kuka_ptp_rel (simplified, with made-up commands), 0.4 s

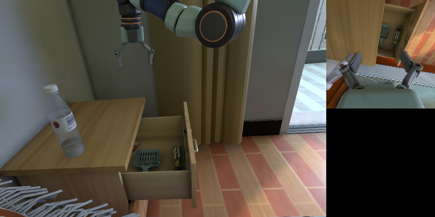R joints 62 11 105 0 -112 -135, 193 -368 439, 4 -8 -100, -95 30 -6, 96. Torso joints 135. Base. Camera 404 300 616, -37 -81 -46, -89 45 -9

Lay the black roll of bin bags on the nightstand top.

PTP_REL {A1 -0.17, A2 0.31, A3 -0.31, A4 0.04, A5 0.08, A6 0.19}
SET_base({forward 10.0, left -3.9, turn_left 0.81})
